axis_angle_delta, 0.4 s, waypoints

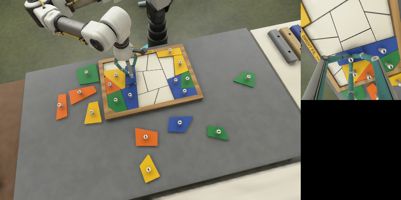R 334 -421 44, 0 0 -100, 24 -97 0, 10, tips 0 -10 199, 9 5 199, -11 6 199. Base. Camera 743 -565 700, -33 20 -92, 58 81 -4

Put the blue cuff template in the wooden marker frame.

position: -0.1 0.1 -1.3; rotation: 0.58 0.02 -0.81 0.9; gripper: 0.0; thumb: 0.0 0.5 -0.1; index: -0.8 -0.4 -0.3; middle: 0.7 -0.4 -0.3
